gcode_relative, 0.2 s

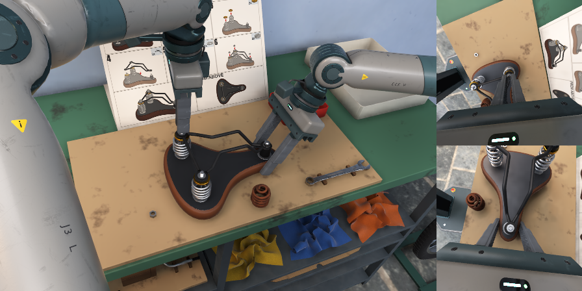R 578 -140 33, 0 42 -91, 100 0 0, 55. L 639 27 140, 0 0 -100, 98 -18 -1, 12. Base. Camera 109 207 676, 61 -31 -73, -38 -92 8

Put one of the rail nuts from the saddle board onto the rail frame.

T1 G91 G1 X0.0 Y0.0 Z0.0 A0.0 B0.0 C0.0 S44.9
T2 G91 G1 X0.2 Y-0.2 Z-4.7 A0.0 B0.0 C0.0 S0.0
